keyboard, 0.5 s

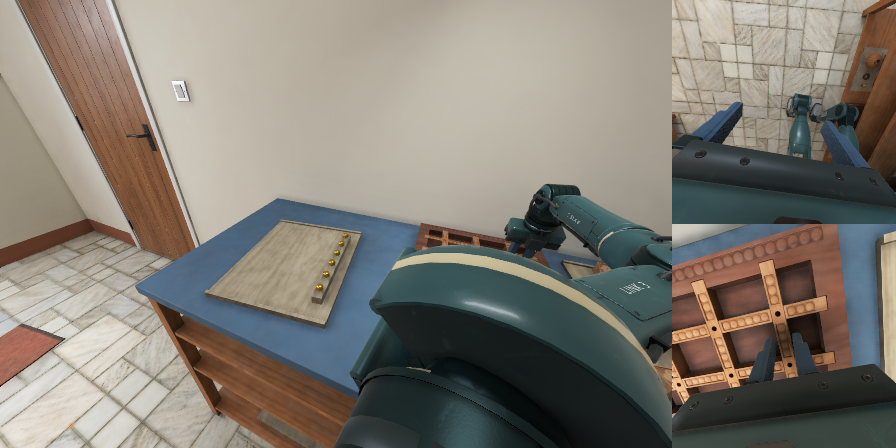R 518 415 533, 9 97 22, 92 1 -40, 25. L -379 321 -179, -1 100 0, 54 1 84, 110. Base. Head -57 30. Camera 469, 0 50 87, 100 0 0

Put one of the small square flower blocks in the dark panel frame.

R> a59 r49 w10 k7 q7 j2 z28
